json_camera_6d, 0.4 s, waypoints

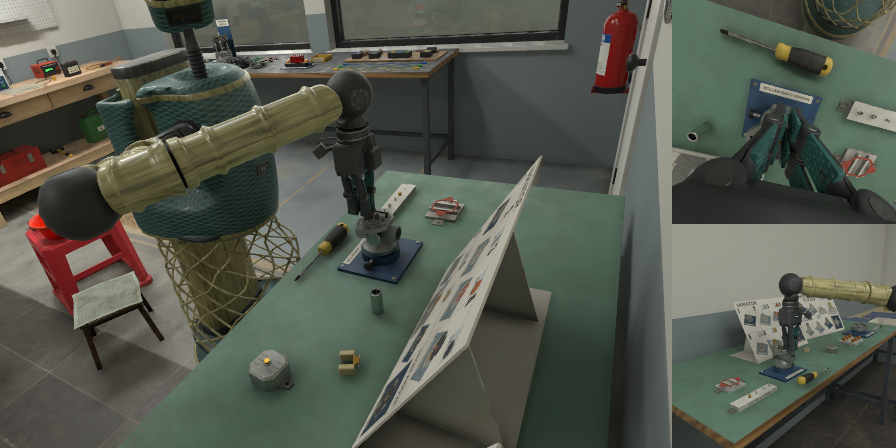R 52 -37 930, 13 85 51, 51 -50 70, 5. Camera 574, -13 -85 -51
{"arm": {"position": [0.052, -0.037, 0.930], "rotation": [-0.848, -0.173, 0.500, 0.514, -0.496, 0.700], "gripper": 0.005}}

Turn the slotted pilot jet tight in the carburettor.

{"arm": {"position": [0.057, -0.040, 0.934], "rotation": [-0.647, -0.319, 0.692, 0.751, -0.419, 0.510], "gripper": 0.000}}
